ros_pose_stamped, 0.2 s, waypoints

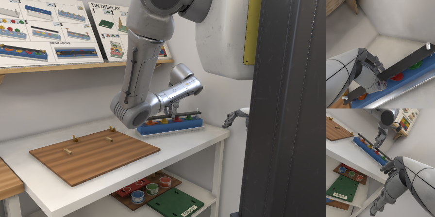R 357 -160 61, 31 12 -94, 88 33 34, 104, tips 9 -10 133, 25 112 135, 7 113 135, -11 113 131. L 619 34 82, 2 0 -100, -98 -18 -2, 26, tips 15 -29 134, 26 -71 136, 5 -71 135, -11 -47 60. Base. Camera -485 400 415, 93 -27 -25, -28 -96 2
right_pose: {position: {x: 0.3570, y: -0.1602, z: 0.0614}, orientation: {x: 0.564, y: 0.808, z: 0.140, w: 0.097}}
right_gripper: {position: 0.1037}
right_thumb: {thumb_x: 0.0088, thumb_y: -0.0100, thumb_z: 0.1331}
right_index: {index_x: 0.0249, index_y: 0.1123, index_z: 0.1349}
right_middle: {middle_x: 0.0065, middle_y: 0.1127, middle_z: 0.1353}
right_ring: {ring_x: -0.0114, ring_y: 0.1131, ring_z: 0.1313}
left_pose: {position: {x: 0.6190, y: 0.0338, z: 0.0822}, orientation: {x: -0.768, y: 0.640, z: -0.009, w: 0.005}}
left_gripper: {position: 0.0261}
left_thumb: {thumb_x: 0.0149, thumb_y: -0.0286, thumb_z: 0.1344}
left_index: {index_x: 0.0260, index_y: -0.0707, index_z: 0.1356}
left_middle: {middle_x: 0.0051, middle_y: -0.0711, middle_z: 0.1354}
left_ring: {ring_x: -0.0107, ring_y: -0.0471, ring_z: 0.0601}
base: {forward: 0.0000, left: 0.0000, turn_left: 0.000}

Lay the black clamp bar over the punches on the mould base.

right_pose: {position: {x: 0.3569, y: -0.1600, z: 0.0616}, orientation: {x: 0.564, y: 0.808, z: 0.140, w: 0.098}}
right_index: {index_x: 0.0249, index_y: 0.1122, index_z: 0.1349}
right_middle: {middle_x: 0.0065, middle_y: 0.1127, middle_z: 0.1354}
right_ring: {ring_x: -0.0114, ring_y: 0.1130, ring_z: 0.1314}
left_pose: {position: {x: 0.6188, y: 0.0339, z: 0.0816}, orientation: {x: -0.769, y: 0.639, z: -0.009, w: 0.005}}
left_gripper: {position: 0.0315}
left_thumb: {thumb_x: 0.0139, thumb_y: -0.0246, thumb_z: 0.1343}
left_index: {index_x: 0.0250, index_y: -0.0758, index_z: 0.1356}
left_middle: {middle_x: 0.0041, middle_y: -0.0762, middle_z: 0.1355}
left_ring: {ring_x: -0.0107, ring_y: -0.0472, ring_z: 0.0601}
